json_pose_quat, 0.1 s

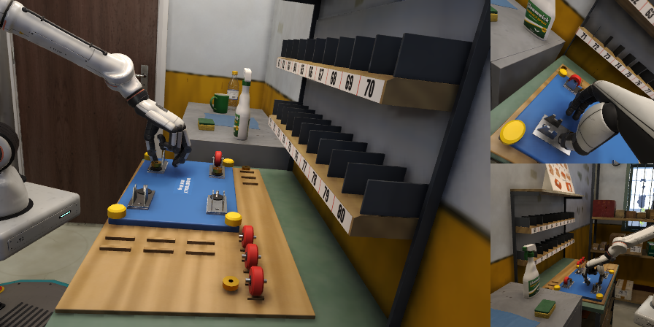R 431 269 65, 4 1 -100, 95 32 4, 44, tips 24 29 178, 34 95 178, 9 95 178, -14 57 94, -30 56 84. Base. Camera 888 -692 423, -20 93 -31, 96 24 12
{"arm": {"position": [0.431, 0.269, 0.065], "rotation": [0.013, 0.581, 0.814, 0.013], "gripper": 0.044, "thumb": [0.024, 0.029, 0.178], "index": [0.034, 0.095, 0.178], "middle": [0.009, 0.095, 0.178], "ring": [-0.014, 0.057, 0.094], "little": [-0.030, 0.056, 0.084]}, "base": [0.000, 0.000, 0.000]}

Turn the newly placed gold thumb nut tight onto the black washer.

{"arm": {"position": [0.460, 0.259, 0.064], "rotation": [0.012, 0.581, 0.814, 0.015], "gripper": 0.034, "thumb": [0.024, 0.040, 0.176], "index": [0.033, 0.095, 0.177], "ring": [-0.015, 0.057, 0.093], "little": [-0.030, 0.056, 0.083]}}
